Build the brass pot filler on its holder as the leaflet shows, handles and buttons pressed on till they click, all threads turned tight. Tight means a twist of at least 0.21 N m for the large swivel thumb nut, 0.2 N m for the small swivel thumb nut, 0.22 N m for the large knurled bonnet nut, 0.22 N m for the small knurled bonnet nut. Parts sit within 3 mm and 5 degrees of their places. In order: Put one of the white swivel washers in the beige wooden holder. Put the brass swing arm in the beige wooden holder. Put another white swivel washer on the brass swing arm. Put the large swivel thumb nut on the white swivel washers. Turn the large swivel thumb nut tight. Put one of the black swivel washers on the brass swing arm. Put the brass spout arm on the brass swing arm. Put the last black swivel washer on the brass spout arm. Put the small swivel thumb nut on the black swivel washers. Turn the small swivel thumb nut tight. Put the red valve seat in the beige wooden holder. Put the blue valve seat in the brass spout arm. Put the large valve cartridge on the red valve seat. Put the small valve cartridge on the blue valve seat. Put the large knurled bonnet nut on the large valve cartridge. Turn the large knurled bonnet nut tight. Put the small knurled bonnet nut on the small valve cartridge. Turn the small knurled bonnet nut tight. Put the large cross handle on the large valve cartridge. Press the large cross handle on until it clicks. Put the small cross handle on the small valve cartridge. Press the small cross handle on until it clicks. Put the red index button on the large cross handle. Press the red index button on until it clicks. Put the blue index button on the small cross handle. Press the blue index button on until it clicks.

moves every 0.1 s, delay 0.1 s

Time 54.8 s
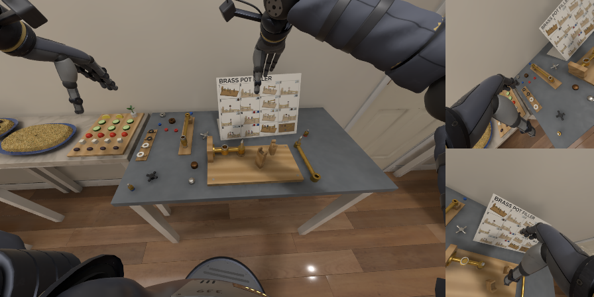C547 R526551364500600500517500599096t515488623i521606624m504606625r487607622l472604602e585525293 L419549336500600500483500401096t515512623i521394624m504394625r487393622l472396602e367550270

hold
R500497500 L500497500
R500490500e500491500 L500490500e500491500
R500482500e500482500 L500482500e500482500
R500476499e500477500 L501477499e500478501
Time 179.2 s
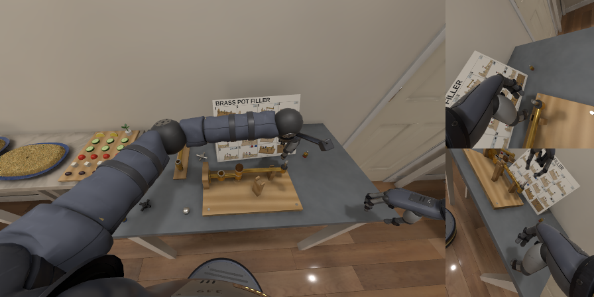C547 R626626289500600500442500582037t514521624i524573626m506573625r490540566l479539559e633559195 L559607339500600500438500421032t515477624i524430625m506429625r490460566l479461559e463568320

L486483506500482500500e500488502
L486483506500483500500
L488485506500485501500
L489489506500487501500
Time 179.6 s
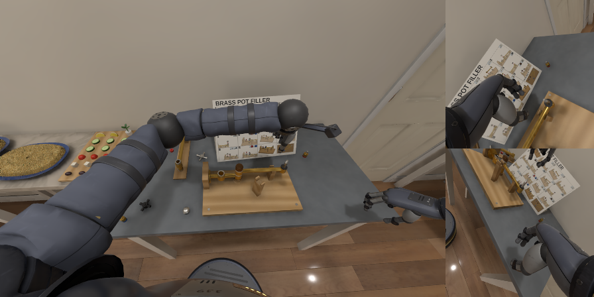C547 R626626289500600500442500582037t514521624i524573626m506573625r490540566l479539559e633559195 L553600342500600500460500408032t515477624i524430625m506429625r490460566l479461559e463564321

L492493505500490500500
L494497504500493500500
L497499503
hold
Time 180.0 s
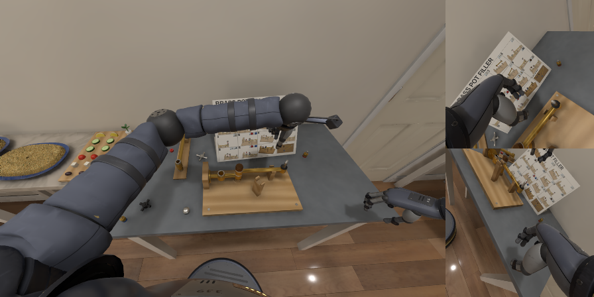C547 R626626289500600500442500582037t514521624i524573626m506573625r490540566l479539559e632559195 L551598344500600500471500404032t515477624i524430625m506429625r490460566l479461559e463563321

hold
hold
B501500503
B504500514
L499500500 B508500529
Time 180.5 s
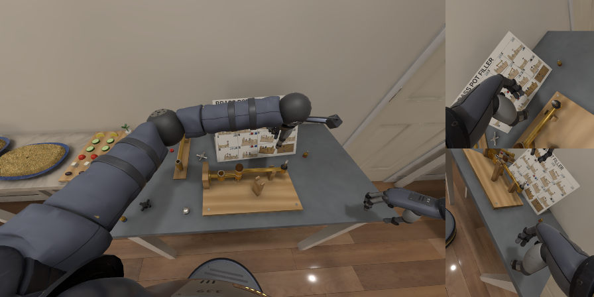C547 R626626289500600500442500582037t514521624i524573626m506573625r490540566l479539559e633559197 L551598344500600501471501404032t515477624i524430625m506429625r490460566l479461559e462563321

R498500503 L497501502 B511500544
B514501555
R498500503 B517501564
L499500501 B518501569
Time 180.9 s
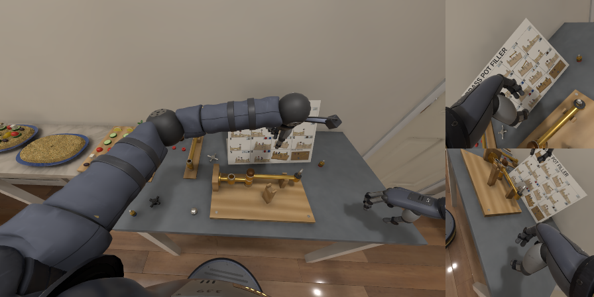C547 R625627289500600500442500582037t514521624i524573626m506573625r490540566l479539559e633559200 L550598344500600501471501404032t515477624i524430625m506429625r490460566l479461559e460563321

B518501571
B518501570
L499499499 B518501565
R499499500 B516501558
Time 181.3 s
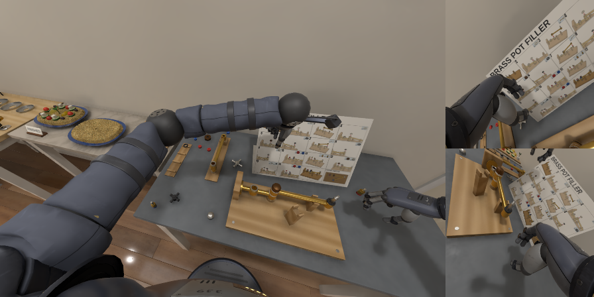C547 R625627289500600500442500582037t514521624i524573626m506573625r490540566l479539559e633559200 L550598344500600500471500404032t515477624i524430625m506429625r490460566l479461559e460563321

B512501547
R500499498 B509500534
B505500519
L502499497
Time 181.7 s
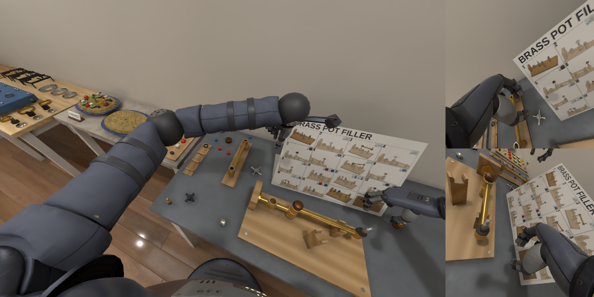C548 R625626289500600500442500582037t514521624i524573626m506573625r490540566l479539559e633559195 L550598344500600500471500404032t515477624i524430625m506429625r490460566l479461559e462563320

R501500497
R501500498
hold
L499500501
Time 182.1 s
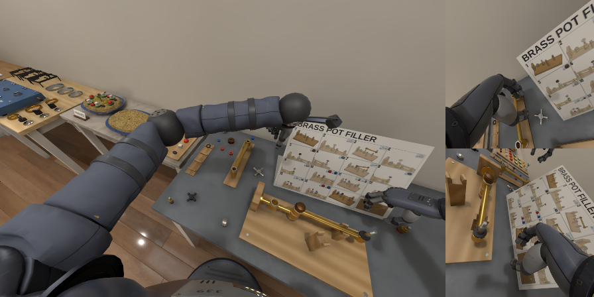C547 R625626289500600500442500582037t514521624i524573626m506573625r490540566l479539559e632559195 L551598344500600500470500404032t515477624i524430625m506429625r490460566l479461559e463563321

hold
hold
hold
L499500502500496500500
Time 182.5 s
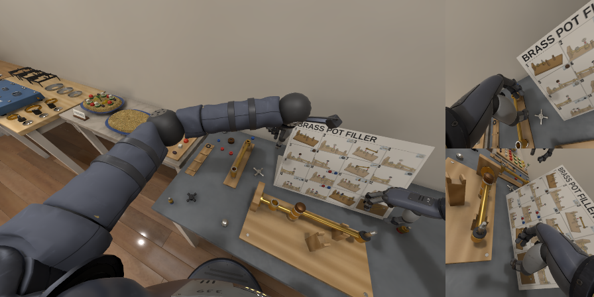C547 R625626289500600500442500582037t514521624i524573626m506573625r490540566l479539559e633559195 L551598344500600500471500404032t515477624i524430625m506429625r490460566l479461559e463563321

L498500505500492500500
L496500508500488500500e507493499
L495501509500485500500e506485500
L494503510500483500500e508485499
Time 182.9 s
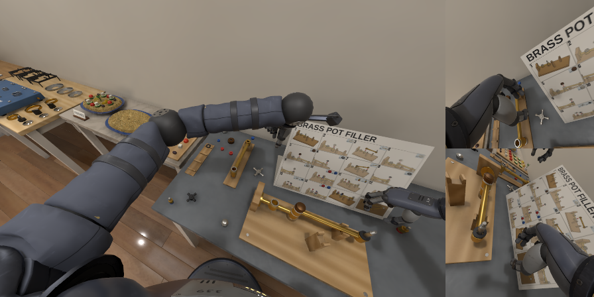C547 R626627289500600500442500582037t514521624i524573626m506573625r490540566l479539559e633560195 L549598347500600500484500401032t515477624i524430625m506429625r490460566l479461559e465560321

Re500499500 L493504510500482500500e508486499
L491505510500482500500e507485499
L490507510500482500500e507491499
L490506510500482500500e508496498
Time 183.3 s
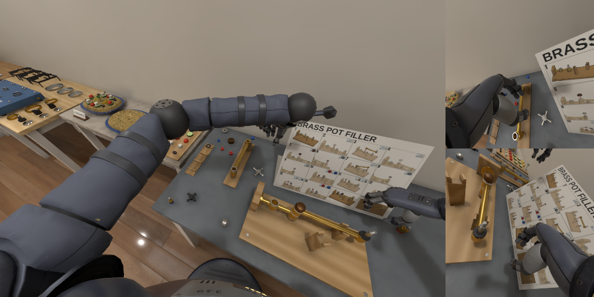C547 R625626289500600500442500582037t514521624i524573626m506573625r490540566l479539559e632559195 L546600351500600500511500401032t515477624i524430625m506429625r490460566l479461559e468554320

L489508510500482500500e508501498
L488509509500482500500
L488510508500482500500
L487511508500482500500
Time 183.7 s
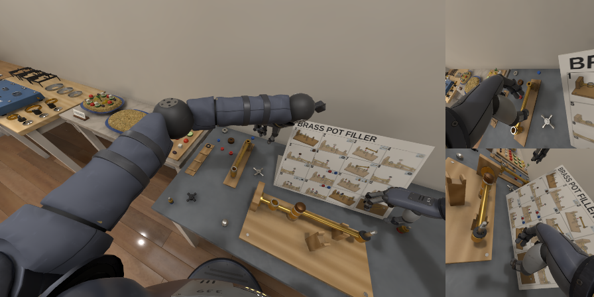C547 R625626289500600500442500582037t514521624i524573626m506573625r490540566l479539559e632559195 L541603355500600500538500408032t515477624i524430625m506429625r490460566l479461559e471556319

L485513507500482500500
L485514506500483500500
L484514505500483500500
L483516504500482501500
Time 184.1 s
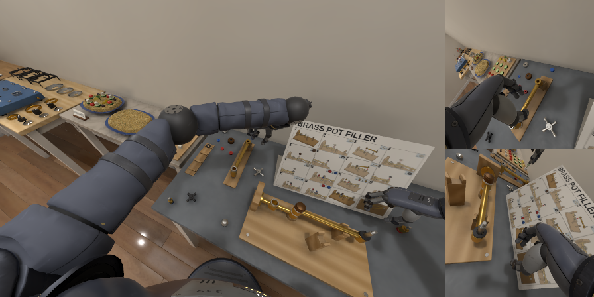C547 R625626289500600500442500582037t514521624i524573626m506573625r490540566l479539559e633559195 L535609358500600500561500421032t515477624i524430625m506429625r490460566l479461559e472561318

L482517504500482501500e503507499
L482518502500482500500e501505500
L482518502500483500500e498504500
L483518501500485500500e497506500
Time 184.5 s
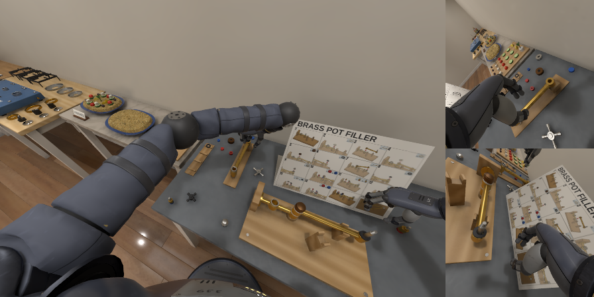C547 R625626289500600500442500582037t514521624i524573626m506573625r490540566l479539559e632559195 L527617360500600500581500441032t515477624i524430625m506429625r490460566l479461559e472564318

L485516500500487500500
L489513499500491500500
L493509499500494500500
L496505499
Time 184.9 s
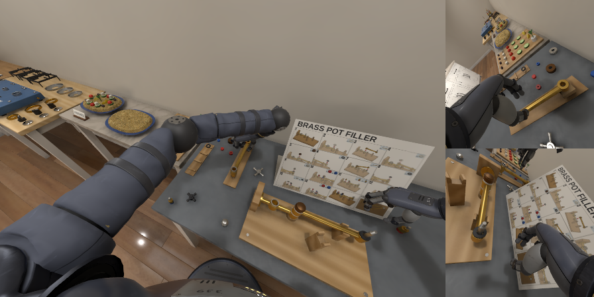C547 R626626289500600500442500582037t514521624i524573626m506573625r490540566l479539559e633559195 L522623360500600500589500455032t515477624i524430625m506429625r490460566l479461559e471567318

L498503499
L499501500
hold
hold
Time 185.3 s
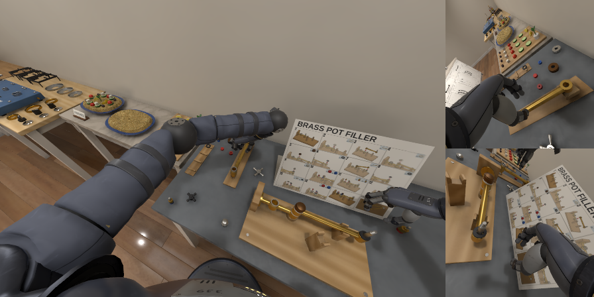C547 R625626289500600500442500582037t514521624i524573626m506573625r490540566l479539559e633559195 L521625360500600500590500457032t515477624i524430625m506429625r490460566l479461559e470567318

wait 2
L499507499
L499516499
L499522499500499500500
L500523500
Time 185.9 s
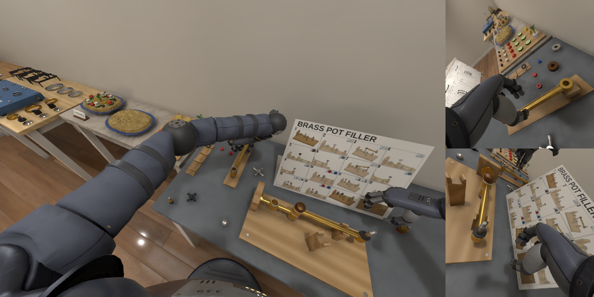C547 R626626289500600500442500582037t514521624i524573626m506573625r490540566l479539559e633559195 L521629360500600500590500457032t515477624i524430625m506429625r490460566l479461559e471571317

L500521500
L499518500
L500513499
L500509499
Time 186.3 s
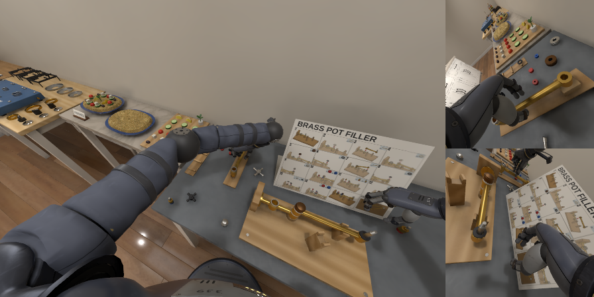C547 R625626289500600500442500582037t514521624i524573626m506573625r490540566l479539559e632559195 L521638360500600500591500457032t515477624i524430625m506429625r490460566l479461559e472575316

L500505500
hold
hold
Lt500496500i500503500m500504500
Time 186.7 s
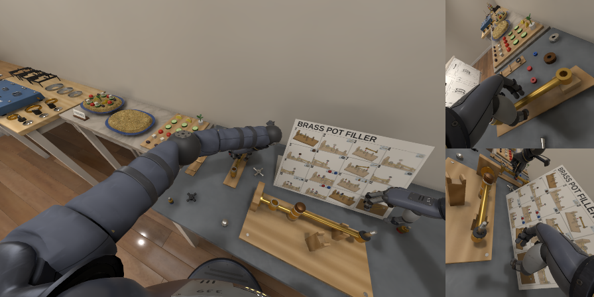C547 R625626289500600500442500582037t514521624i524573626m506573625r490540566l479539559e633559195 L521640359500600500590500457032t515477624i524430625m506429625r490460566l479461559e472576315

Lm500505500
Lt500496500i500503500
Lt500496500i500503500m500505500
Li500503500m500505500
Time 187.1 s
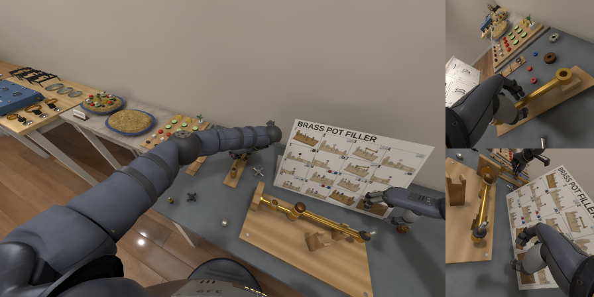C547 R625626289500600500442500582037t514521624i524573626m506573625r490540566l479539559e633559195 L521640359500600500590500457023t515472624i524433625m506435625r490460566l479461559e472576316

Lt500497500i500503500m500505500
Lt500497500i500503500m500505500
Lt500496500i500503500m500505500
Lt500501500i500504500m500499500
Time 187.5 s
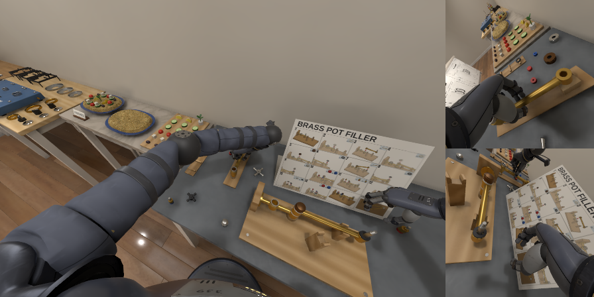C547 R625626289500600500442500582037t514521624i524573626m506573625r490540566l479539559e633559195 L521640359500600500590500457016t515470624i524437625m506439626r490460566l479461559e472576316

Lm500499499
Li500504500
Lt500496499i500501500m500503499
Lt501487497i499504499m500507498r500500498l500500498
Lt502479493i498508497m500510496r500500497
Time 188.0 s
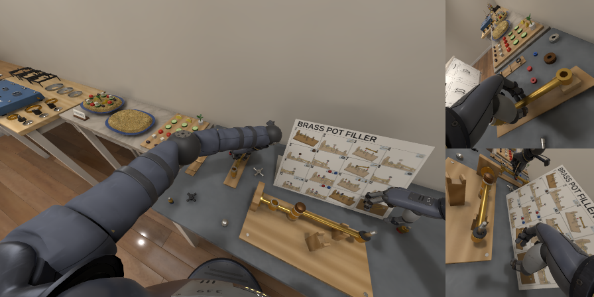C547 R626626289500600500442500582037t514521624i524573626m506573625r490540566l479539559e633559195 L521640359500600500590500457015t515470624i524440625m506440625r490460566l479461559e472576316

Lt502477492i498510496m499510495l500500497
Lm499511495r500500497
Lr500500497l501499498
Ll501499498
Lr500500497l501499498
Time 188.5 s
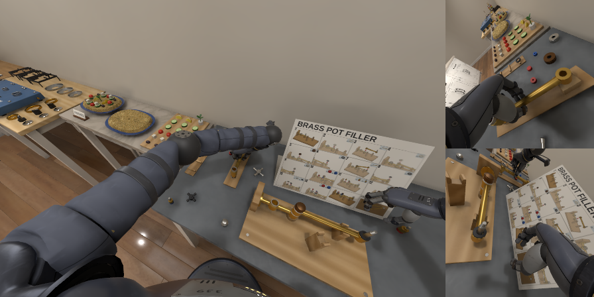C547 R626626289500600500442500582037t514521624i524573626m506573625r490540566l479539559e633559195 L521640359500600500590500457012t515468624i523440625m506440625r490460561l479460555e472576315

L500498500
L500493500r500499497l500500498
L500487500
L498483502500501500500r500499498l500500498
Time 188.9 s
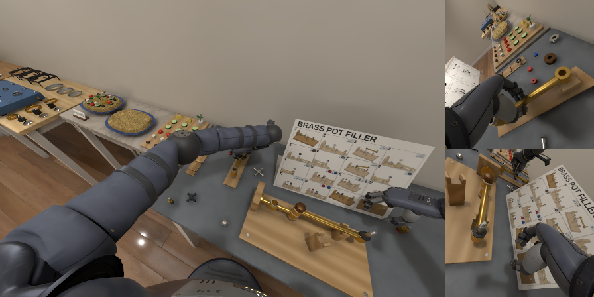C548 R625626289500600500442500582037t514521624i524573626m506573625r490540566l479539559e632559195 L521637359500600500590500457012t515468624i523440625m506440625r490459558l479459553e472575316

L493482504500503500500e490487507
L482486509500507500500e476488510
L471489513500511500500r500499499l500499499e464490512
L461489511499513500500e452490512
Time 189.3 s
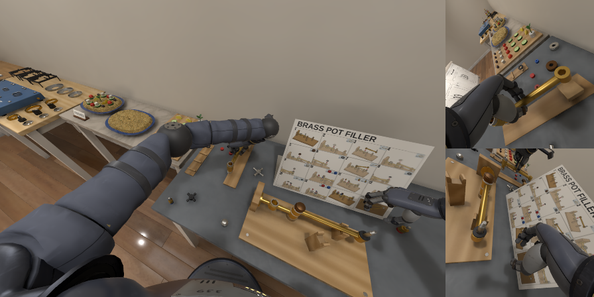C547 R625627289500600500442500582037t514521624i524573626m506573625r490540566l479539559e632559195 L513632363500600500586500448012t516468624i523440625m506440625r490458557l479459552e462570320

L455486507499513500500e442488509
L452483500500512500500e439487505
L454479495500511500500e442484501
L456478491500511500500e443484496
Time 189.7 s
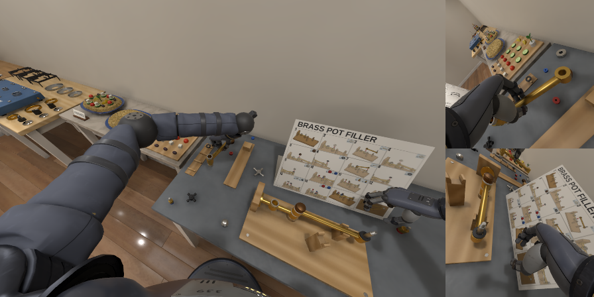C547 R626626289500600500442500582037t514521624i524573626m506573625r490540566l479539559e633559195 L494625364500600500575500433012t515468624i523440625m506440625r490458556l478458551e437564323

L457477489500510500500e446484492
L458475488499509500500e451483489
L460476487499508500500
L465478489500507500500
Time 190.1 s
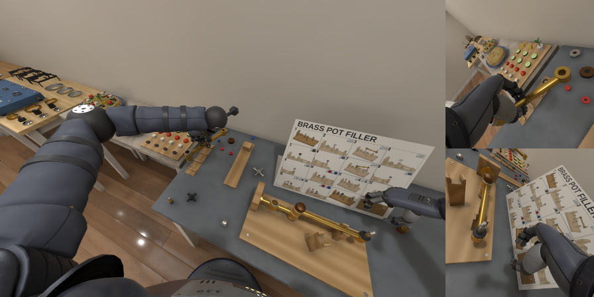C547 R626626289500600500442500582037t514521624i524573626m506573625r490540566l479539559e633559195 L475615359501600500564500423012t515468624i523440625m506440625r490458556l478458551e414558318

L471481491500506501500
L480486494500504501500
L487491496499503500500
L493496498
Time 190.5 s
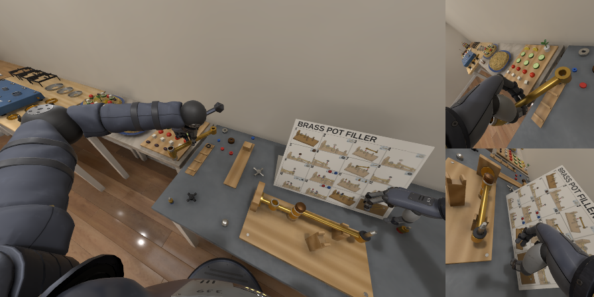C547 R626626289500600500442500582037t514521624i524573626m506573625r490540566l479539559e633559195 L466609357500600500559500419012t516468624i523440625m506441625r490458556l478458551e403555313

Lt501479493i499509497m499511495r499499499
L500499500
hold
B499500499
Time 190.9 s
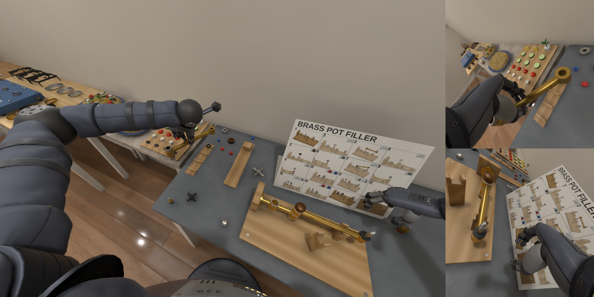C547 R626626289500600500442500582037t514521624i524573626m506573625r490540566l479539559e633559195 L465609356500600500558499419012t515468624i524440625m506441625r490457556l478458551e402555312

B495500493
B486500480
L501498498 B476501465
R501499494 B467502451
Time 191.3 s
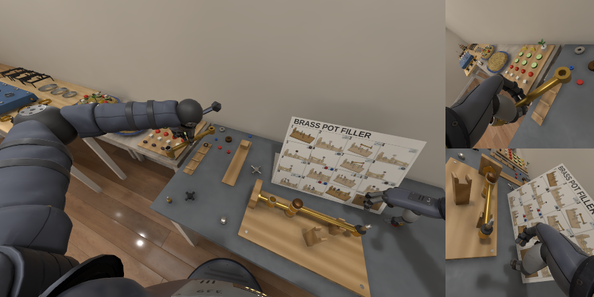C548 R626626288500600499442501582037t514521624i524573626m506573625r490540566l479539559e633559193 L465609356500600499558499419012t515468624i524440625m505440625r490457556l478458551e402555311

L503496495 B460502441
R501499496 B454503435
B450503429
B449504427
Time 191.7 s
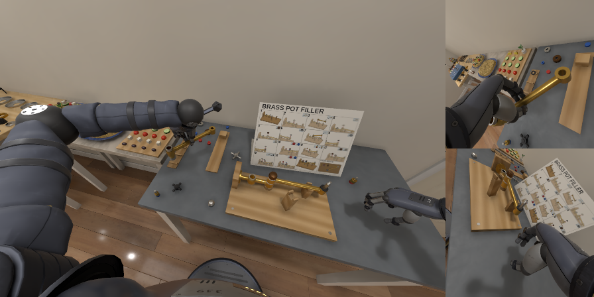C548 R626627288500600500442500582037t514521624i524573626m506573625r490540566l479539559e632559194 L465609357500600499558499419012t515468624i524440625m505441625r490457556l478458551e402555312

L499498499501500500500 B449504428
B452503432
B456503439
L498500501 B462502446
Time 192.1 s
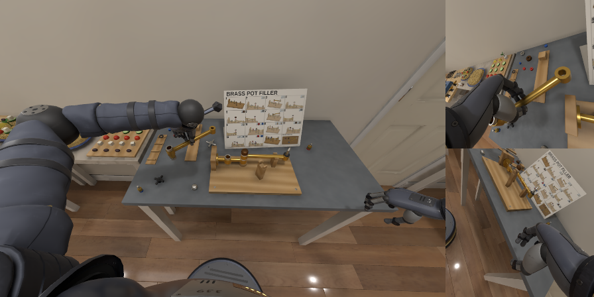C547 R626626289500600500442499582037t514521624i524573626m506573625r490540566l479539559e632559195 L465608357500600501558500419012t515468624i524440625m505441625r490457556l478458551e402555313

B470502458
L498500501 B479501471
R499500503 L498500502t500479492 B489501485
R499501504
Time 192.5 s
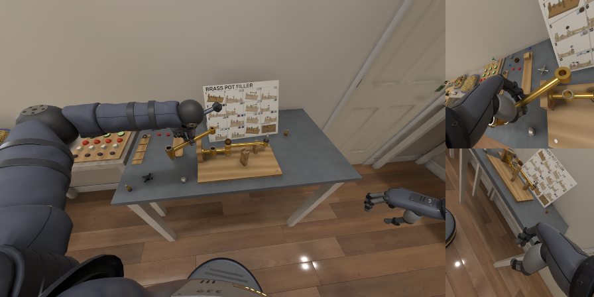C547 R626626289500600501442499582037t514521624i524573626m506573625r490540566l479539559e632559196 L465608357500600501558501419012t515468624i524440625m505441625r490457556l478458551e402555314

L499501503
hold
hold
L500497497
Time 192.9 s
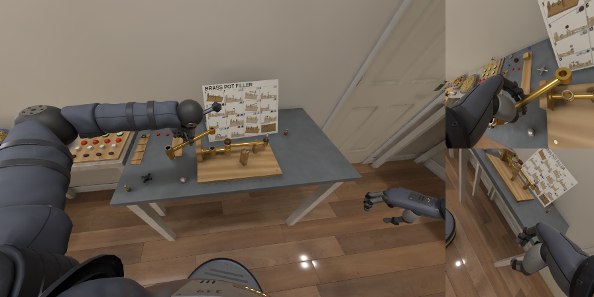C548 R626626288500600500442500582037t514521624i524573626m506573625r490540566l479539559e633559194 L465609356500600500558500419012t515468624i524440625m505440625r490457556l478458551e402555312

hold
hold
hold
hold
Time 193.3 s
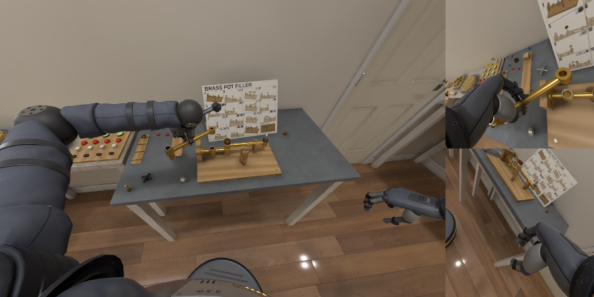C548 R626626289500600500442500582037t514521624i524573626m506573625r490540566l479539559e633559195 L465609356500600500558500419012t515468624i524440625m505440625r490457556l478458551e402555312

hold
L512499499 B500500500
L525499501
L538500504500501500500
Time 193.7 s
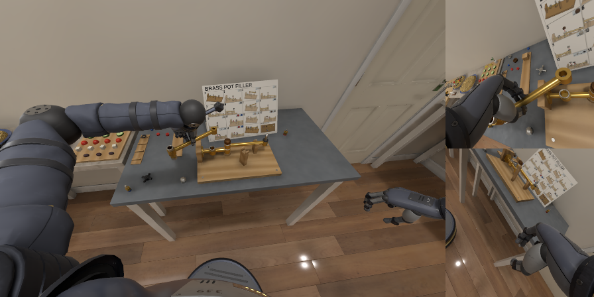C547 R626626289500600500442500582037t514521624i524573626m506573625r490540566l479539559e633559195 L470609357500600500558500419012t515468624i524440625m505440625r490457556l478458551e407555315

L548500506
L553500507e551499518
L554499507
L553498506501500500500
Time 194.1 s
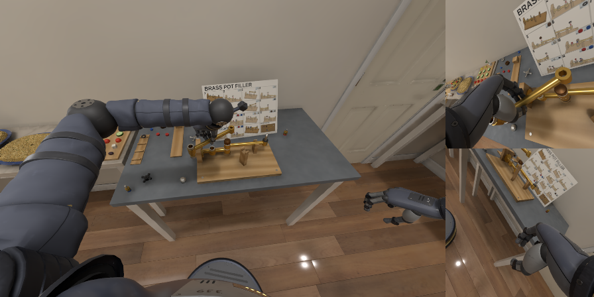C547 R626626289500600500442500582037t514521624i524573626m506573625r490540566l479539559e632559195 L492609360500600500558500418012t515468624i524440625m505440625r490457556l478458551e427556322

L553499504
L553500503501500500500m500512494e555501503
L553500502e554499499
L547500501501499500500e550499496
